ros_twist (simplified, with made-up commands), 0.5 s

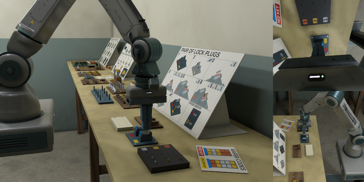R 443 -216 55, 1 1 -100, -100 -1 -1, 0. Camera 205 -948 331, 27 94 -22, 96 -27 0

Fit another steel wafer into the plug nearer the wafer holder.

twist: {linear: {x: -0.001, y: -0.002, z: -0.005}, angular: {x: 0.00, y: 0.00, z: 0.00}}
gripper: {position: 0.000}
